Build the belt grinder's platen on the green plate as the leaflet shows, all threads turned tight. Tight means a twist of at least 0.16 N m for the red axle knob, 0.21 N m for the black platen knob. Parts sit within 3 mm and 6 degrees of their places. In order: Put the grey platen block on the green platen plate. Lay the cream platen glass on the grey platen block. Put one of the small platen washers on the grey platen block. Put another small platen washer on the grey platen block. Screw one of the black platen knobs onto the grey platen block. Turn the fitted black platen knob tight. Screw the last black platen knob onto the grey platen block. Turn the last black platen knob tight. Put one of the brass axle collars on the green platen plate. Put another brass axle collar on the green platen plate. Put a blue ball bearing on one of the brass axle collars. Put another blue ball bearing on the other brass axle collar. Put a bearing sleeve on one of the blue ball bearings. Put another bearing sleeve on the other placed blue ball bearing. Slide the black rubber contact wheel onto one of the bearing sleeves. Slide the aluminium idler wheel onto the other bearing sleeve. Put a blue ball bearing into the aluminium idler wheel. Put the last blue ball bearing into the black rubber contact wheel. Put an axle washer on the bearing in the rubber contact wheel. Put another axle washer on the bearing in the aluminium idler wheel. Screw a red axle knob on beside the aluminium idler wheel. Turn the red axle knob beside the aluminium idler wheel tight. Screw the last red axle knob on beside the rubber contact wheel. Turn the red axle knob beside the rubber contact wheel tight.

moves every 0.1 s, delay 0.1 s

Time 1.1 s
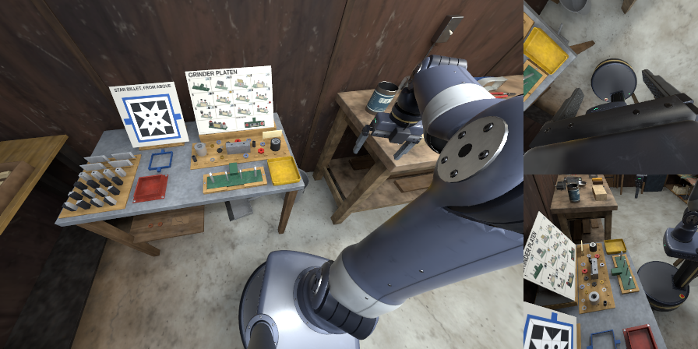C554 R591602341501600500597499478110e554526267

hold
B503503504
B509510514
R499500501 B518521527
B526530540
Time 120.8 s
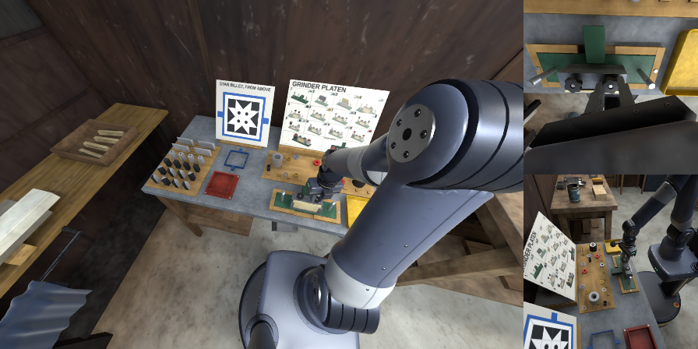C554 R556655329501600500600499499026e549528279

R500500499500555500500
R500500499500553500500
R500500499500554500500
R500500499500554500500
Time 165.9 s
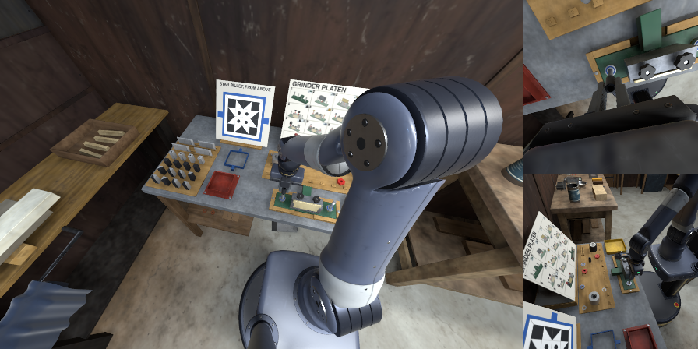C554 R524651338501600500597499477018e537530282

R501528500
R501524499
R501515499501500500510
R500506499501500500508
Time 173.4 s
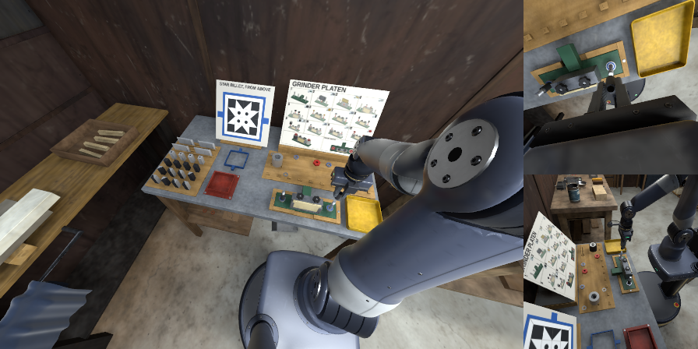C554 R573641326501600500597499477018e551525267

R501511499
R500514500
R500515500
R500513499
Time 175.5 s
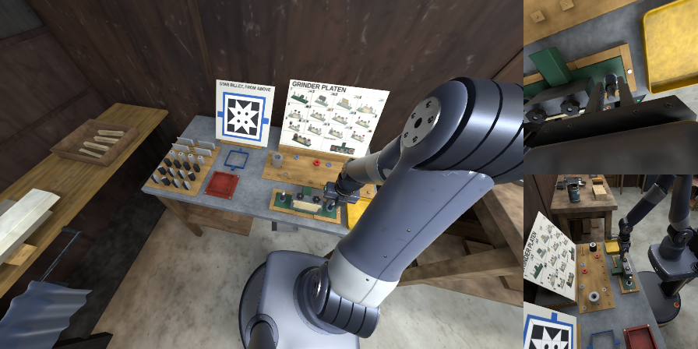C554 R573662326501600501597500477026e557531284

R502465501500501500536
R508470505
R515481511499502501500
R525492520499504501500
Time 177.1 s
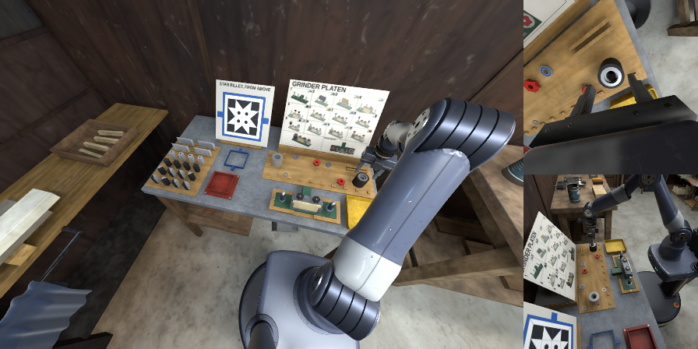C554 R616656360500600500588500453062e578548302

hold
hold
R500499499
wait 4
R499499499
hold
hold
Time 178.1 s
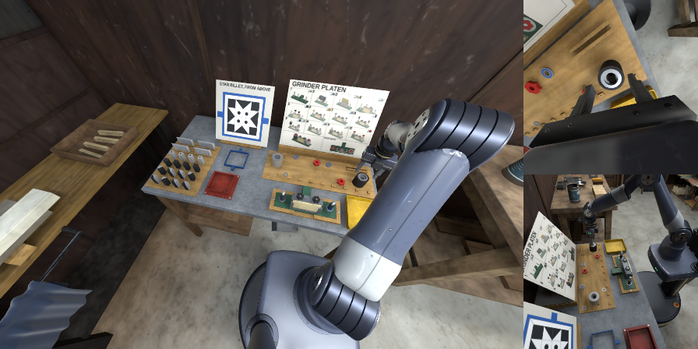C554 R616656361500600501588500453062e578548302

hold
R499510498
R499521498
R500523499
R500517500
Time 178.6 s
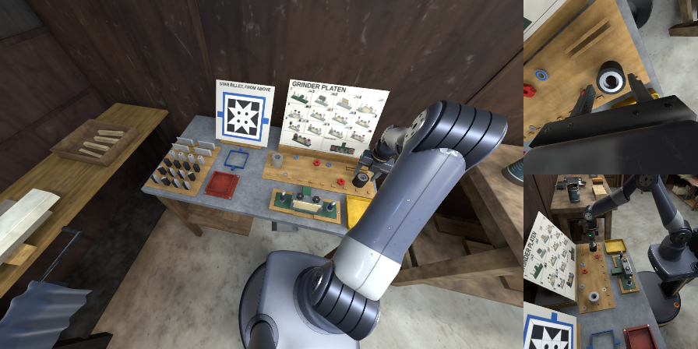C554 R616663360500600500588500453062e580551305

R500510499
hold
R500500499
R500500499500500499486
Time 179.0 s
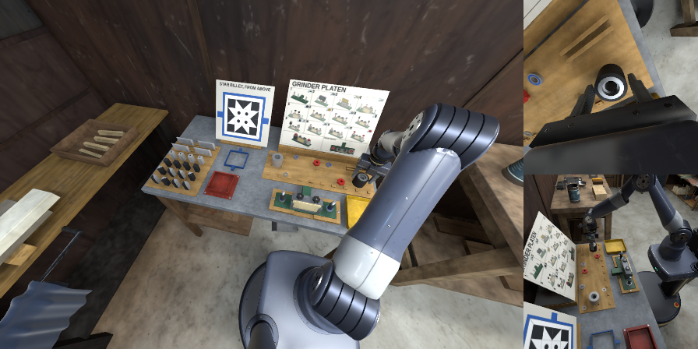C554 R616665360500600501588500453062e581552306

hold
R499499499500500500500
hold
R500498499
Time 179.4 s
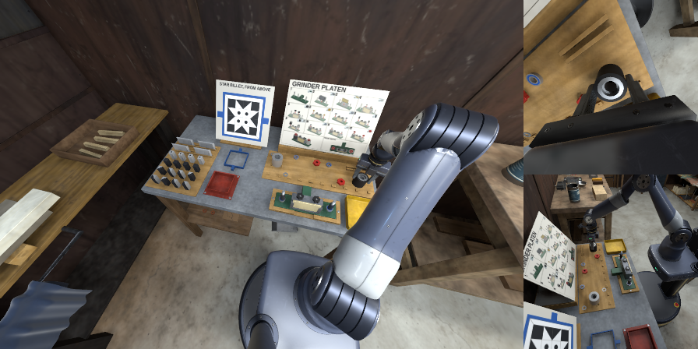C554 R616666360500600500588500453054e580552306

R500490499500500500493
R498482499
R491476497500502500500
R482474495500504500500
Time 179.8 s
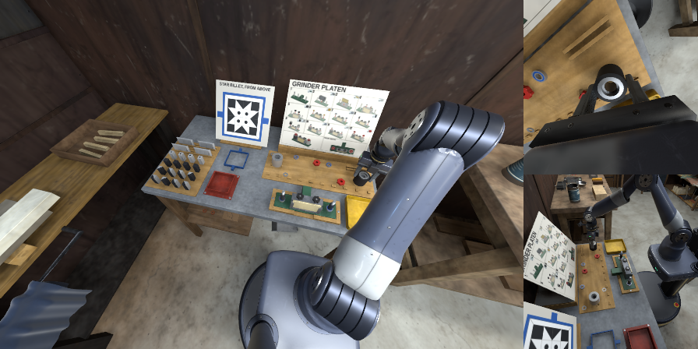C554 R615661360500600500588500452054e579550304

R468478491500506500500
R457485488500508500500
R450487487500509500500
R450487487500509501500
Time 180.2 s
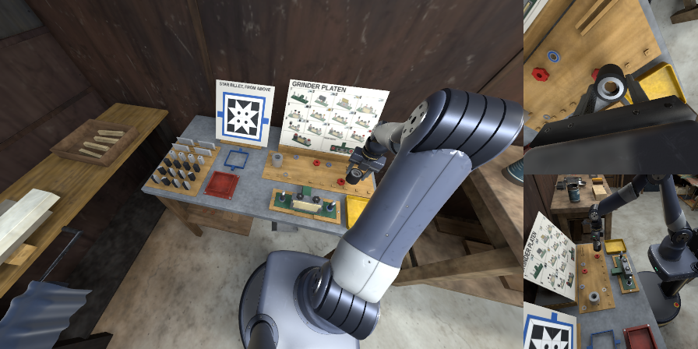C554 R600653356501600500582499443054e571542298

R448487486500510501500
R449487486500510500500
R447486486500510500500
R448487486500510501500
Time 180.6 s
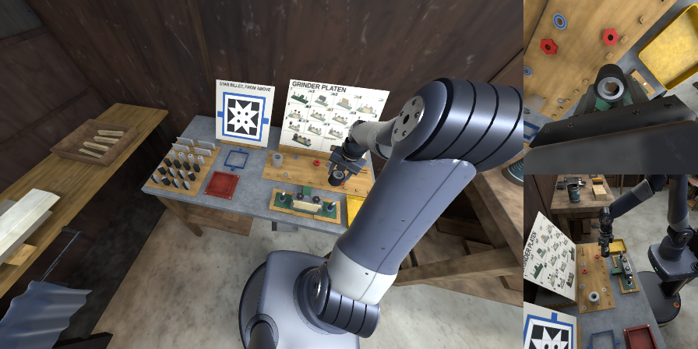C554 R577647351501600501573499431054e559534290

R450488486500510501500
R449487487500510501500
R449490487500509501500
R447494486500510500500
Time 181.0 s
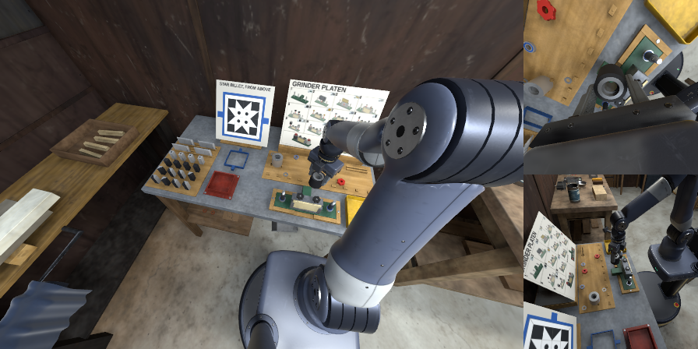C554 R554642345501600501562500421054e549529281

R446497486499510500500
R448498487500510501500
R459499489500508501500
R469499492500506501500
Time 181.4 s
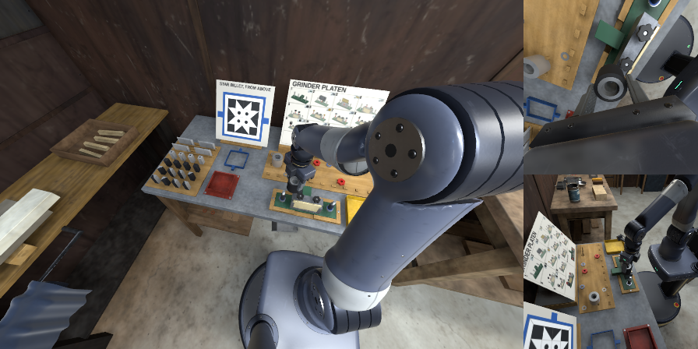C554 R529641339501600500548500412054e541527275

R482499496500504501500
R492499498
hold
R500499500
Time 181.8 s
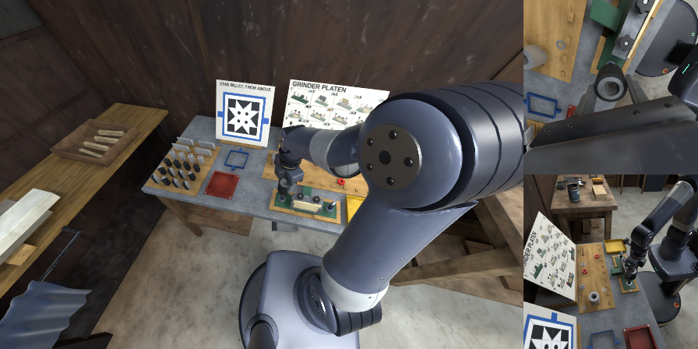C554 R524641338500600500545500411054e539527275

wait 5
R501499500
hold
hold
hold
R501499499
hold
hold
hold
hold
R500509499
R500519499
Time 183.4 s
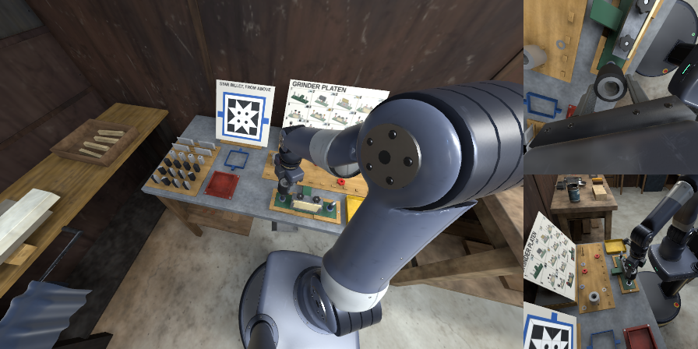C554 R524641338500600501545500411054e539528276

R500528499
R500532500
R501529500
R501522499
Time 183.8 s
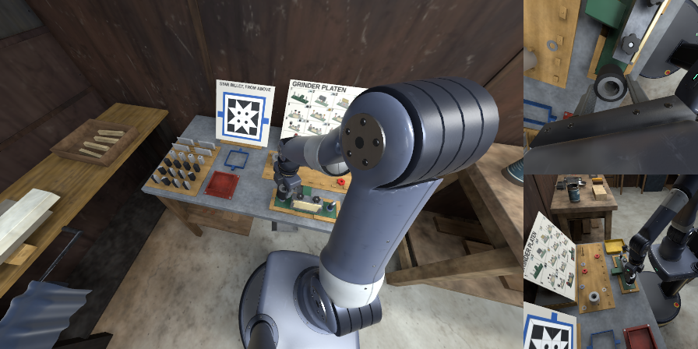C554 R524655338500600500545500411054e536531286

R501515499
R500510499
R501504499
R501501499
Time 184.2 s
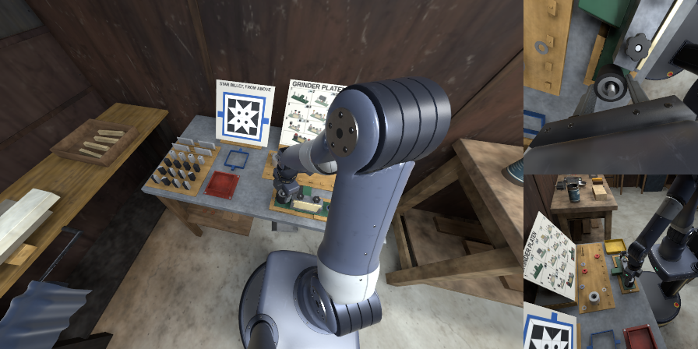C554 R524661338500600500545500411054e535533290

hold
hold
R500500499500500500510
R500500499500500500508
hold
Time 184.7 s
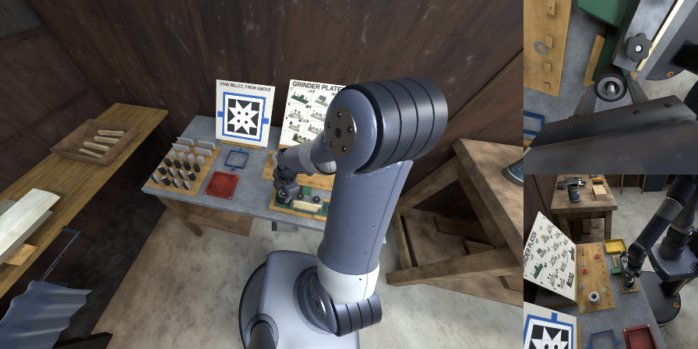C554 R524661338500600500545500411057e535533290

R501500500
R501496500
R501488500
R501479499
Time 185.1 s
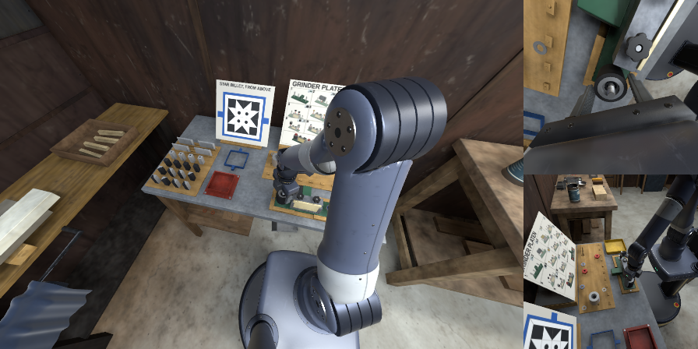C554 R524661338500600500545500411062e535533290

R501470500
R500470505
R500478514
R499489526
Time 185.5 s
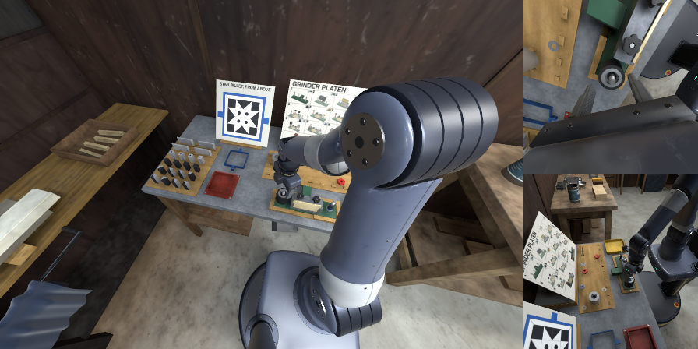C554 R524649339500600501545500411062e537530282

R499499537
R499506544
R499508548
R498509549
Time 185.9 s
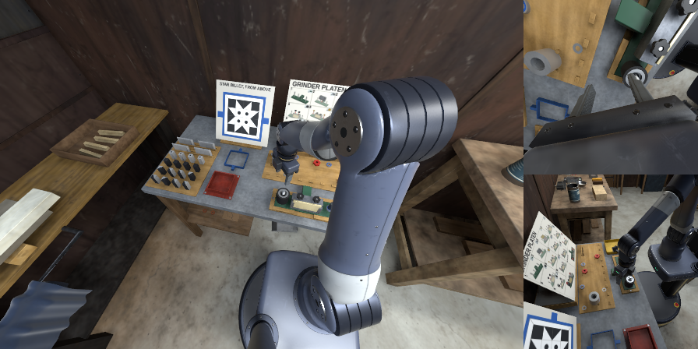C554 R523648354500600500545500411062e536534291

R498509549
R498509548
R499509547
R499508542
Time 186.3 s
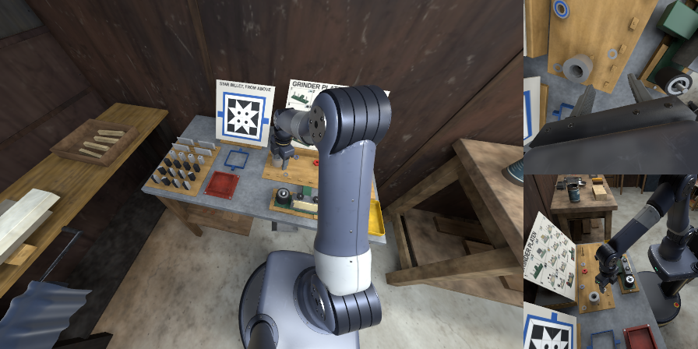C554 R522653379501600500545499411062e534548311

R499506533
R499503519
R500501509
R501499503
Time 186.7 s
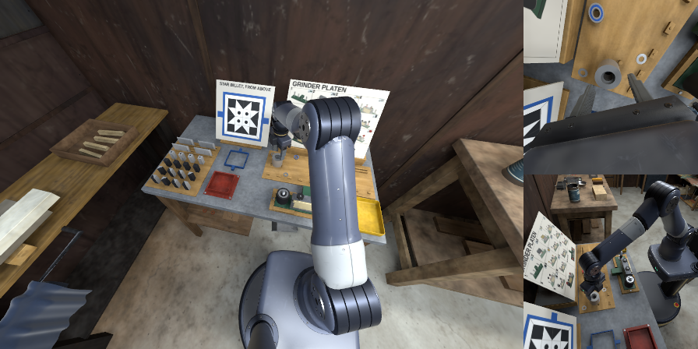C554 R522655391501600500545500411062e534555318

hold
hold
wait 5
R500499498
hold
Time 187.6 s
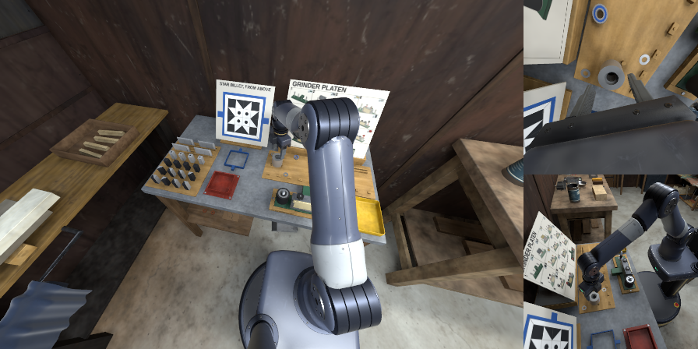C554 R522655392500600500545500411062e534556318

hold
hold
R501509498
R501520498
R500522499
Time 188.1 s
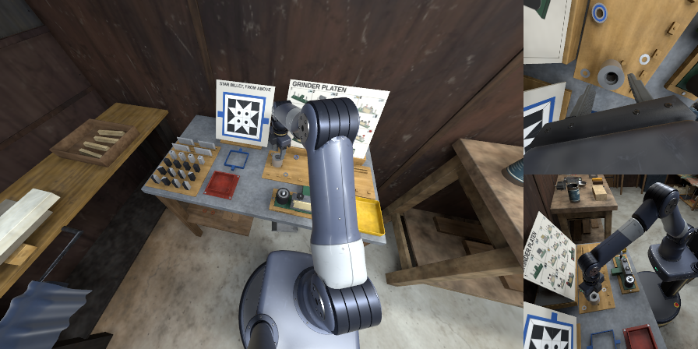C554 R522657392500600500545500411062e534556319

R500517499
R500510499
hold
R501499499
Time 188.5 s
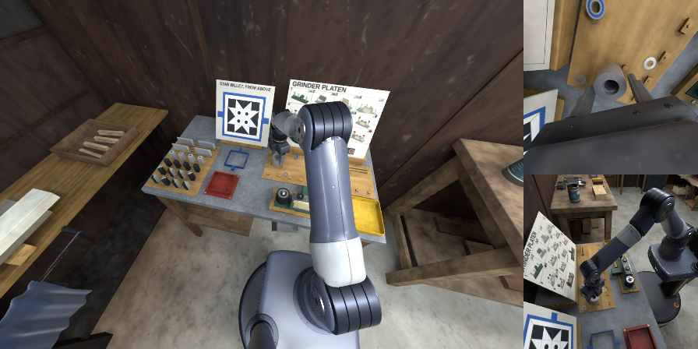C554 R522665391501600500545500411062e533560321

R501499499500500500486
hold
hold
hold
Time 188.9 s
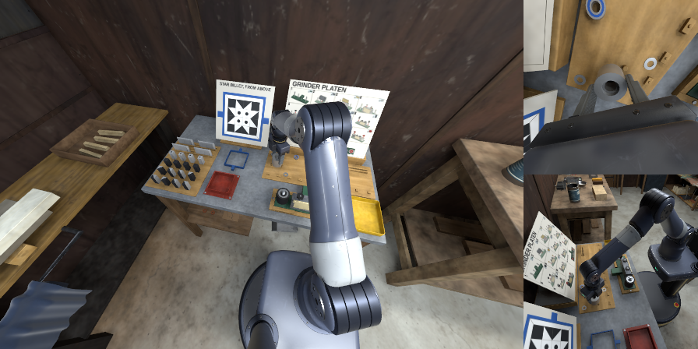C554 R522665391501600500545500411054e533560321

R501497499
R501490499500500500493
R501481498
R506475492
R512473484
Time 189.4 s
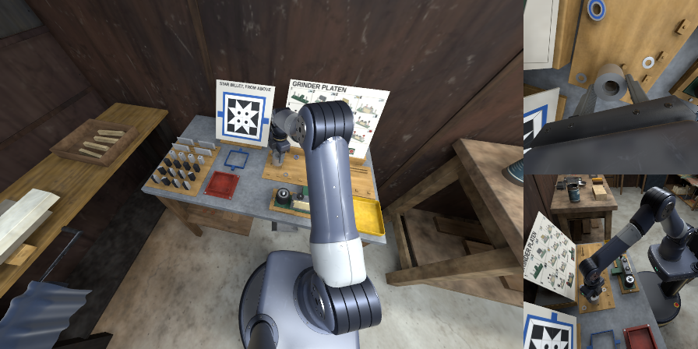C554 R522662391501600500545500411054e533558320

R521477473
R528483464
R532486460
R533486458500500500500
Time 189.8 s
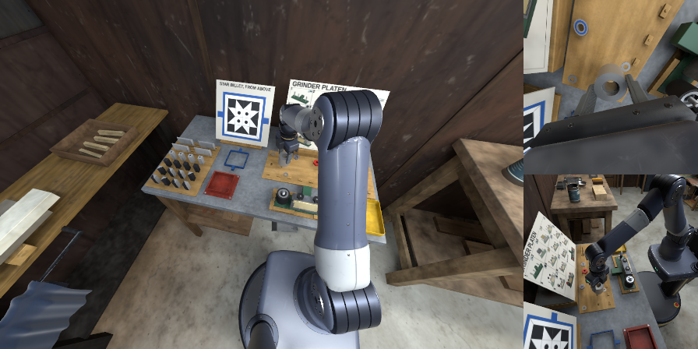C554 R532652378500600500545500411054e540544307

R534486456
R534486456
R533486458
R534486457
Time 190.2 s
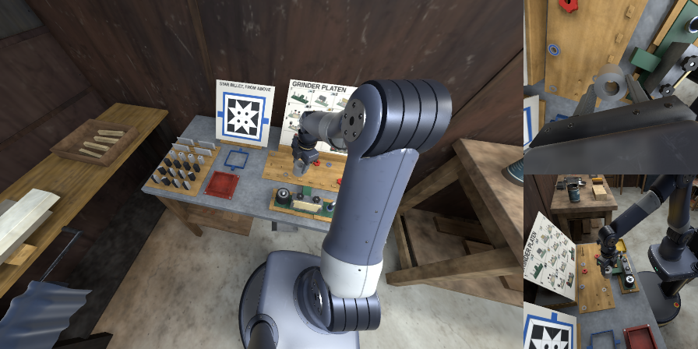C554 R545647362500600501545500411054e545536295

R535487456
R534490457
R534493457
R533495458
